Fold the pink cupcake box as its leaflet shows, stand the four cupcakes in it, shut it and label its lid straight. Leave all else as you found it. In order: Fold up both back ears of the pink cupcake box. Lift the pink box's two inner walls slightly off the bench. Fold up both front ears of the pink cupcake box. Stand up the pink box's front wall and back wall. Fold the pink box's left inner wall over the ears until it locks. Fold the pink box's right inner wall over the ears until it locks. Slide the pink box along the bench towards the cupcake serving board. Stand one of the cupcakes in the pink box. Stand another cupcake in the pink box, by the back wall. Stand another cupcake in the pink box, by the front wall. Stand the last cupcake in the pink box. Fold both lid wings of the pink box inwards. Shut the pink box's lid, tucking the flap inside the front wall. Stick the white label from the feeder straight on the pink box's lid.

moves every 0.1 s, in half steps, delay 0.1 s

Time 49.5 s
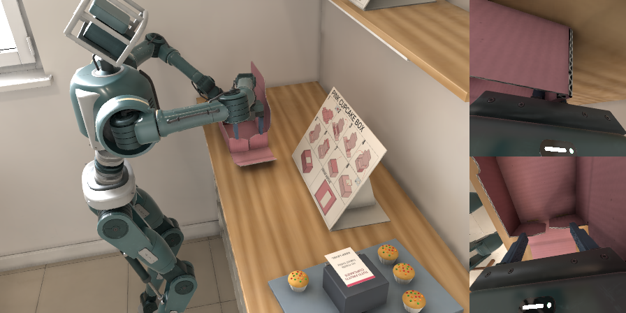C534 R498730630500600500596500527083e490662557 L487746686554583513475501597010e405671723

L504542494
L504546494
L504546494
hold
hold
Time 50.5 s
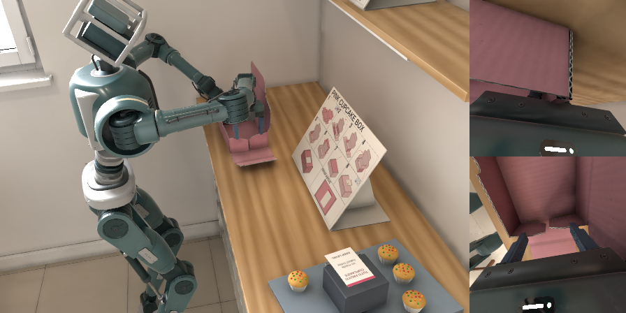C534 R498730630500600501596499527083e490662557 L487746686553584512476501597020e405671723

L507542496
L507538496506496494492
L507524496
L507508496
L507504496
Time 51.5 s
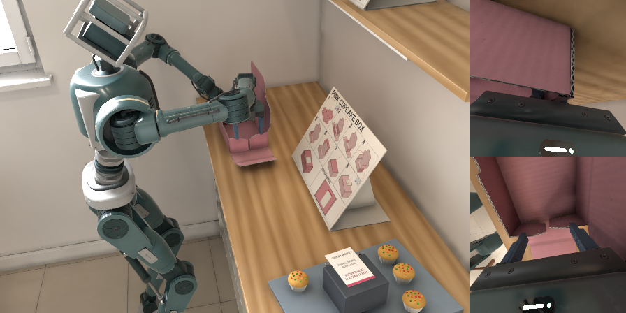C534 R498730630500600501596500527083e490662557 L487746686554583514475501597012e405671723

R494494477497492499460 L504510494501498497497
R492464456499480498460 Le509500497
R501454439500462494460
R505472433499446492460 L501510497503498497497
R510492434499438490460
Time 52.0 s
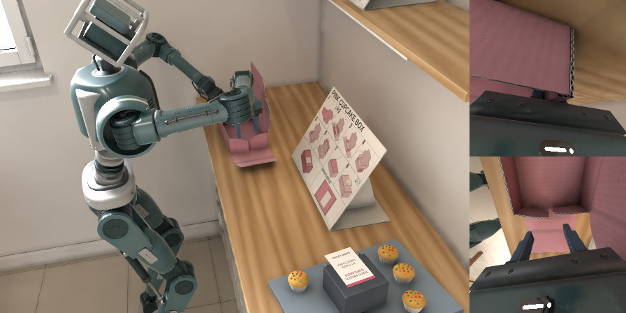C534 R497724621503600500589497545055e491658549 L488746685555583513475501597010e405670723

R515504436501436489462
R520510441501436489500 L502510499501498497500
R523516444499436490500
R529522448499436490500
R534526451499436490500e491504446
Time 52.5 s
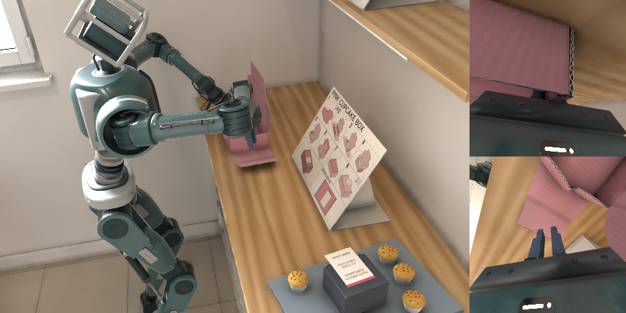C534 R502725605512599505549490587012e490657530 L488746685555583514475501597010e405670723

R539528453499434490500e489506447
R540528455499436490500
R539536458499436490500
R535546461499440492500
R526562477500456494500
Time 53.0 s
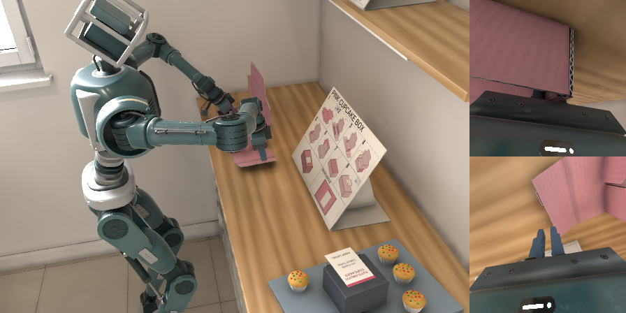C534 R513735592517598513486489598012e487662514 L488746685555583514475500597010e405670723

R511568496501476496500
R499546517499488498500
R495516529501496497500
R494488532507502489500
R492474528513504481500
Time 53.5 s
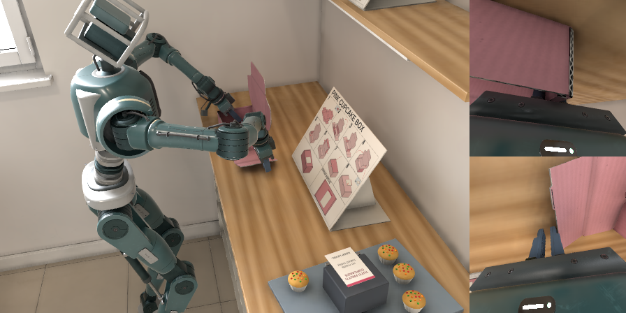C534 R514743594519597516475489596011e488667516 L488746685555583514475500597010e405670723

R489458535513502483500
R487450542512500492500
R487446549513502494500
R487450551512502492500
R486456553509502491500e508476529
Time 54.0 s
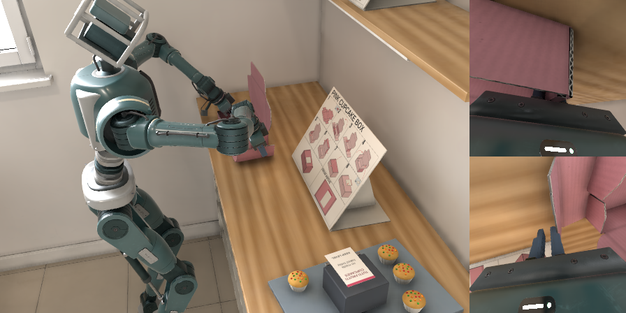C534 R511731604531592526475481595012e488663517 L488746685555583514475500597010e405670723

R487462551507502489500
R492476534
R496492514501500497500
hold
R500502500
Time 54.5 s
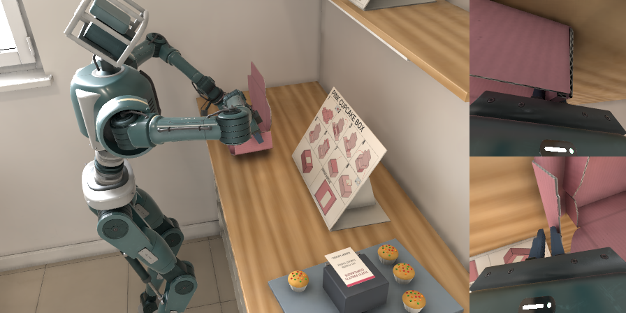C534 R509724612537588529475479595012e489659523 L488746685555583514475500597010e405670723

R501500502500500500538
R497494516501500496500
R493488530503502489500
R489490544504502486500
R487494551504502486500
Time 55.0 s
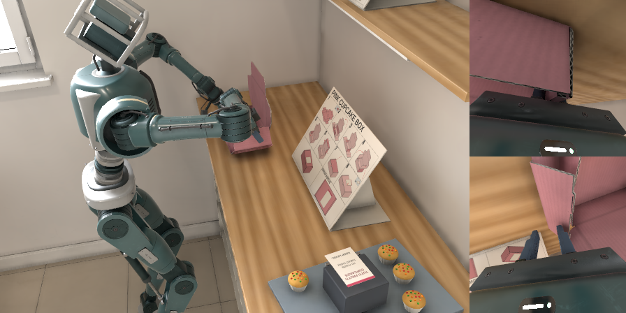C534 R507722617543585530475479595044e490659528 L488746685555583514475500597010e405670723

R486504559504504486500
R483512564504504486500
R483524564
R485532558
R489538544500498500500
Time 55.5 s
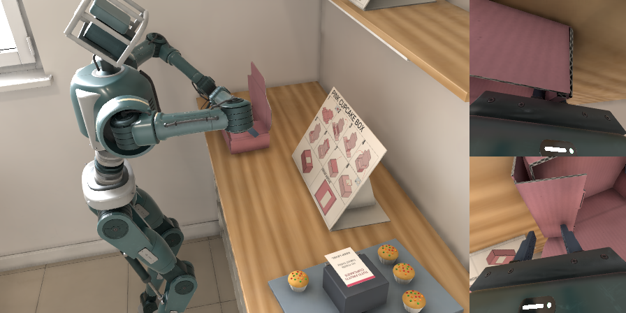C534 R504725631551580531476479595050e491661542 L488746685555583514475500597010e405670723

R494538525497498499500
R499536504489500497500
R502532493477500495500
R503532491473500494500
R503532495473498494500
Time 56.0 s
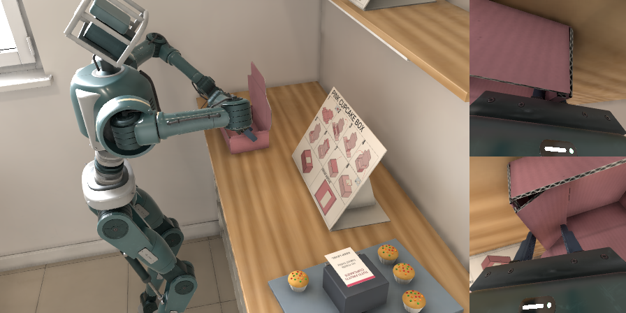C534 R502734635554582521475492596050e490665555 L488746685555583514475500597010e405670723

R502524499482500496500
R501512497
R502502499500500500500
hold
hold
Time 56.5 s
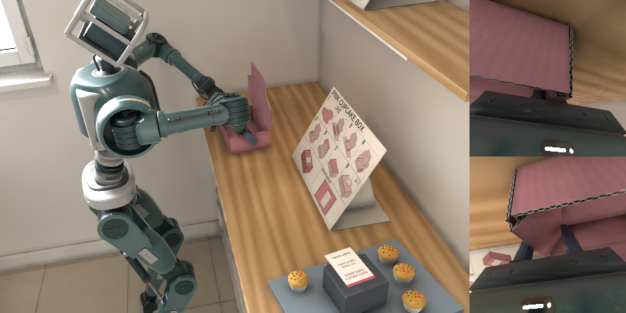C534 R502737635555582515474500597050e489666559 L488746685555583514475500597010e405670723

R504508494500500500460
R504514488500500500460
R506518485498500501460
R504520488498500501468
R504522488
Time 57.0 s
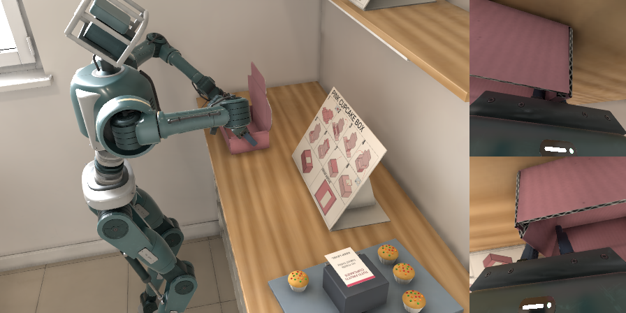C534 R503739633555582516474499597028e490667557 L488746684555583513475501597010e406670723

R505524490
R503530495
R500540500
R501546502
R499550503
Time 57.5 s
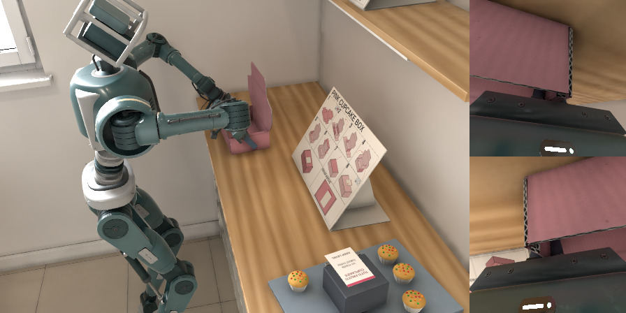C534 R504743631556581514476500597010e490669557 L487746684555583514475500597009e406670723

R501550502
R501550502
L503510503
hold
hold
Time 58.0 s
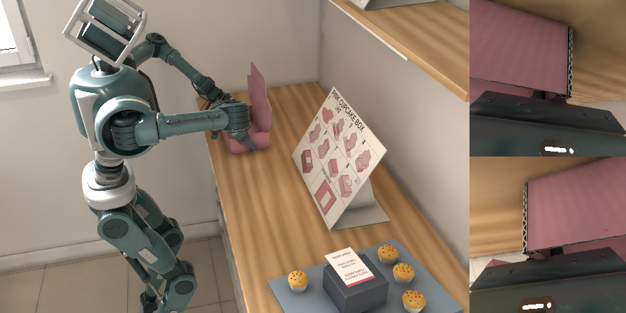C534 R503744631554583513476500597010e490670557 L487746684555583514475500597009e406670723

hold
hold
R505544503502498493503
hold
hold
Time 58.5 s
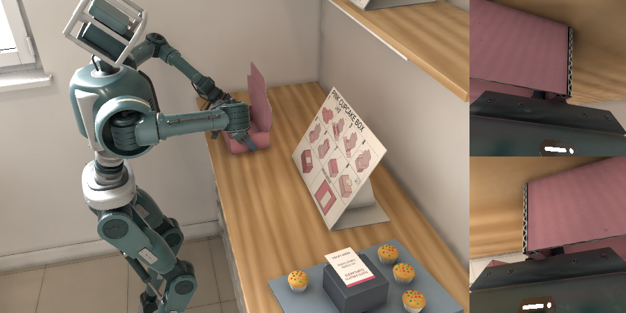C534 R503744631553584514475499597013e490670556 L487746684555583514475500597009e406671723

R504544501
hold
R506540500
R506524500
R506508500
R506506500
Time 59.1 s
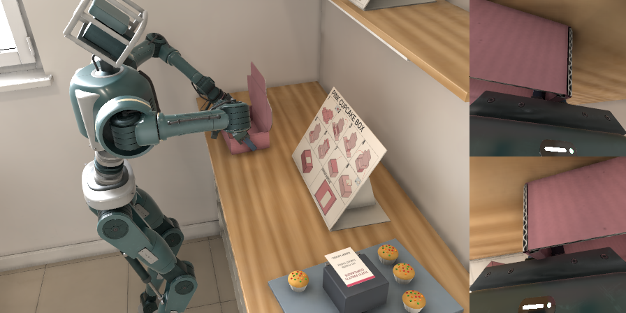C534 R503744631552584514475499597013e490670556 L487746684555583514475500597009e406671723

hold
hold
hold
R506510492501500496496 L509508495
R511508482 L516506484501500497500
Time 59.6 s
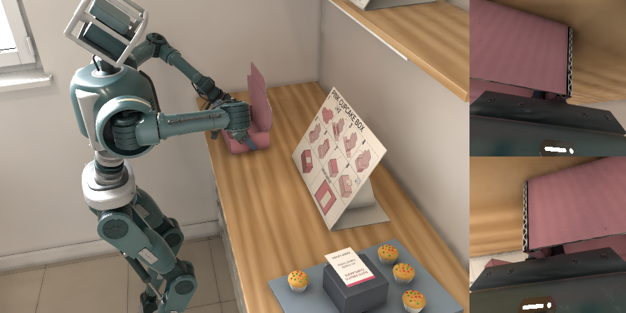C534 R503744631555583514475500597012e490669556 L487746684555583514475500597009e406671723

R518508465499504498500 L527506466501502497500
R523508450499504498500 L535506453501504497500
R527508441501504497500 L540506442499504498500
R529508436501504497500 L541506440499504498500
R526508439499504498500 L540506442501504497500
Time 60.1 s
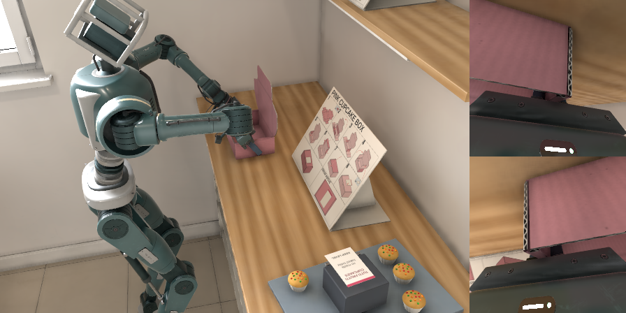C534 R508744620555583512479500598009e491668548 L494746674555583512479500598009e415672719

R525508443499504498500 L537506448501504497500
R519508456499504498500 L530506458
R513508470 L520506472499502498500
R508508485 L512506485
hold
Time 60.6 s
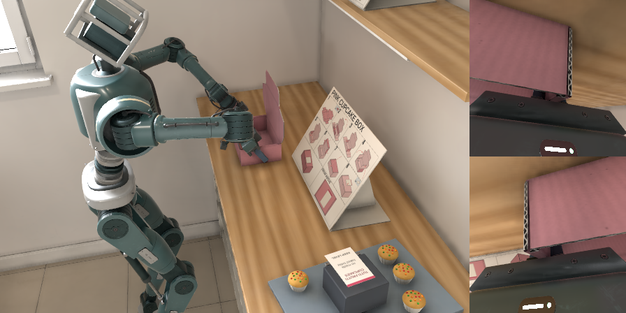C534 R513744609555583510482500598009e492667537 L501746663556583510483500598009e425673712

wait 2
B499499500
B499496501
B498493502
B498490503
B497487504
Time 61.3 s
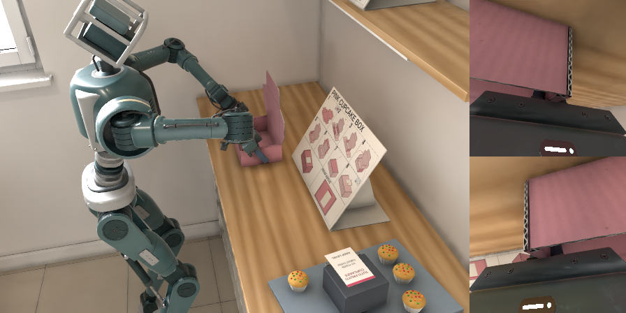C534 R513744608555583510482500598009e492666535 L501746662555583510482500598009e426673711

B497484505
B496481506
B496478506
B495476507
B494474508
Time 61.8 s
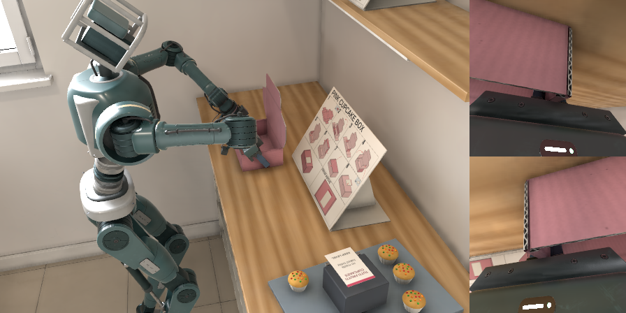C534 R514744600555583511480500598009e494666528 L501746654555583511480500598009e424673702

B494471509
B494469509
B493467509
B493466510
B493464511
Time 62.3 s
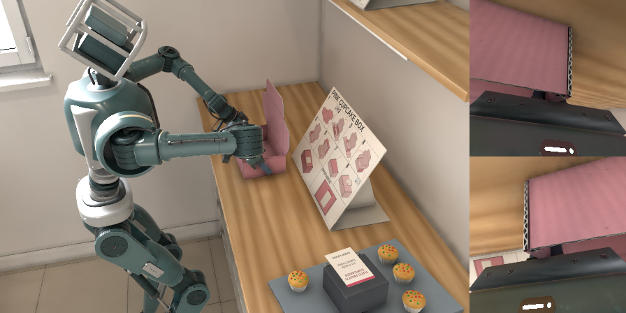C534 R515744588555583513477500597009e497666516 L500746642555583513477500597009e422673688

B492462511
B492461511
B492461512
B492460512
B492459512
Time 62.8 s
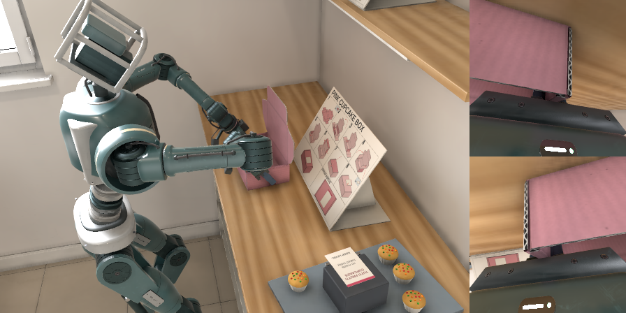C534 R517744573554583515473500596009e502666500 L500746626554583515473500596009e421673669

B492458512
B491458512
B491459512
B492460512
B492461512
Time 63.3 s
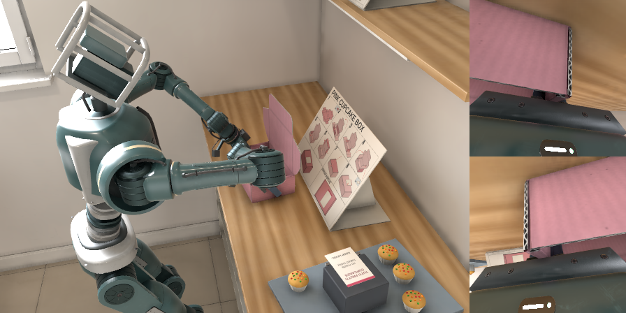C534 R521744555553583518468500595009e510667480 L501746607553583518468500595009e420673645

B492461511
B492462511
B493464511
B493465510
B493466510
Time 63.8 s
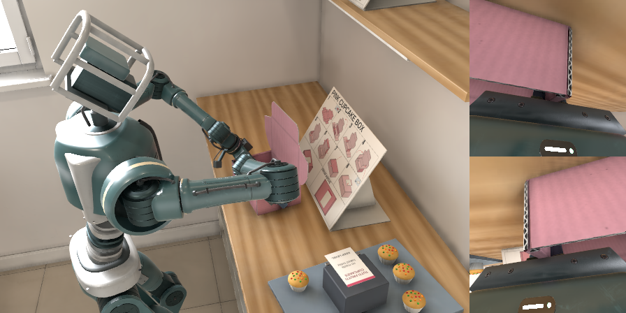C534 R524744541553583520464500593009e517666465 L503746592553583520465500594009e420673626

L503506497501498497500 B494469509
B494471509
B494473508
B495475507
B496477506
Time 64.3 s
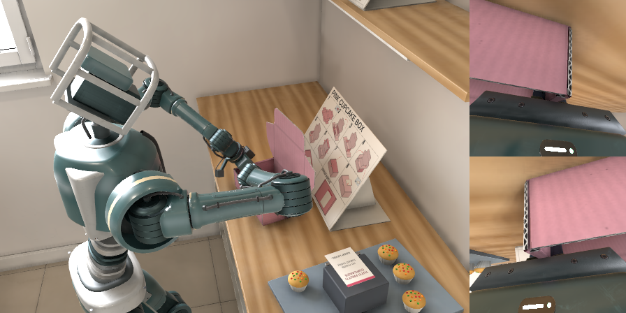C534 R528744530552583522461500592009e522667454 L504746580552583522462500592009e420673612

B496480506
B496483506
B497486504
B498489503
B498492502
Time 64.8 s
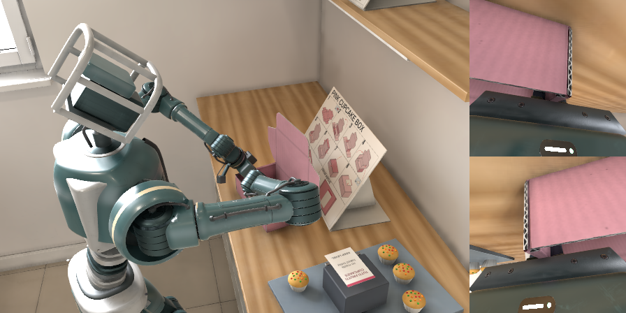C534 R530744524552583523460500592009e526666448 L505746574552583523460500592009e421673604

B499495502
hold
hold
hold
R503498501500500500540 L503498501500500500521
R503488501500500500540 L501490502
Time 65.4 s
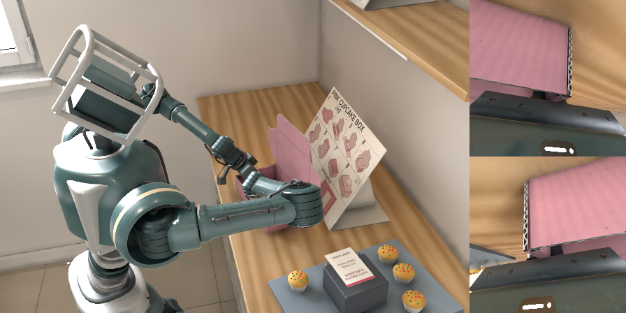C534 R530744523551583523460500591009e526666447 L506746573552583523460500592009e421673602

R503452501500500500540 L503456501
R501416496500498500540 L497418499500498500500
R499398471498496501535 L476394497496496506500
R497406440497494505500 L447398499492492513500
R494438407496490508500 L413420497486486521500
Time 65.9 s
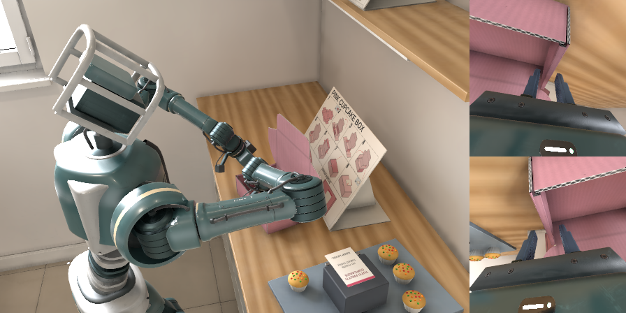C534 R530726519550584523458500591053e526655437 L502729573548585522458501591030e415663605

R490470381495488510500 L387446497480482530500
R489492371494486513500 L375468497478480535500
R488498367492486513500 L370476497478480537500e426480512
R488502369491486511500 L379480496480482534500e432484506
R488504369491486511500 L391482496483484531500
